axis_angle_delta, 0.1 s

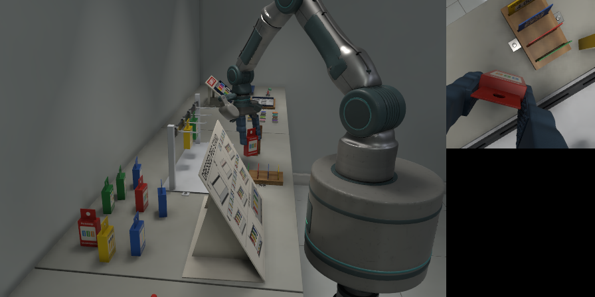R 439 -330 110, -11 9 -99, 63 77 0, 49. Base. Camera 127 1090 611, 25 -90 -34, -96 -27 1

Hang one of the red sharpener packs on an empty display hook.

position: 0.4 0.9 0.6; rotation: -0.03 -0.03 -1.00 9.5; gripper: 3.9
base: 0.0 0.0 0.0
